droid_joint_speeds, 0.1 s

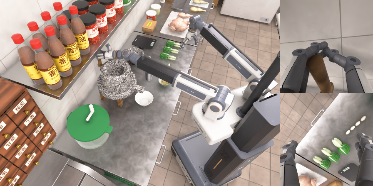R joints -14 102 227 0 -103 -76, 663 -11 231, 0 0 -100, 0 100 0, 126, tips 0 -75 146, 12 74 147, -12 74 147. L joints 36 93 257 -63 -23 140, 736 766 345, 55 82 -13, 79 -57 -23, 0, tips 0 0 140, 12 -5 146, -12 -5 147. Torso joints 677. Camera -446 923 1349, 57 -25 -79, -40 -92 1

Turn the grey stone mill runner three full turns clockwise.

[0.00, 0.00, 0.000, 0.00, 0.00, 0.00, 0.00, 0.000, 0.000, 0.000, 0.000, 0.000, 0.000, 0.000, 0.000, 0.000, -0.26, 0.01, -0.108, -0.07, -0.14, 0.07, 1.00, 0.000, 0.000, 0.000, 0.000, 0.000, 0.000, 0.000, 0.000, 0.000, 0.000]
